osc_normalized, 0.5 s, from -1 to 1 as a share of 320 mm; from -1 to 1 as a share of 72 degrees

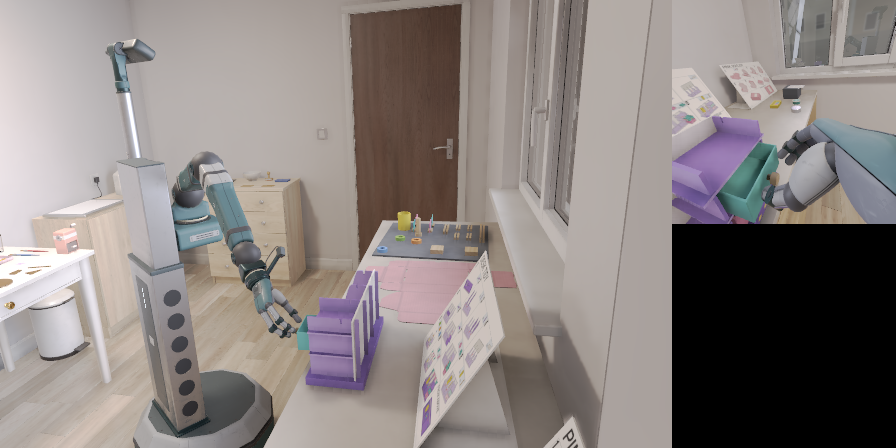R -26 -795 124, 44 -57 -69, -79 -61 0, 43, tips 15 18 124, 21 75 125, 4 76 125. Base. Camera -571 -1676 669, 60 75 -28, 77 -63 -5

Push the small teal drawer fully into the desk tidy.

[0.056, -0.048, -0.017, 0.000, 0.001, 0.017, 0.08, 0.000, 0.000, 0.000, 0.000, 0.000, 0.000, 0.003, 0.000, 0.000, 0.000, 0.000, 0.000]
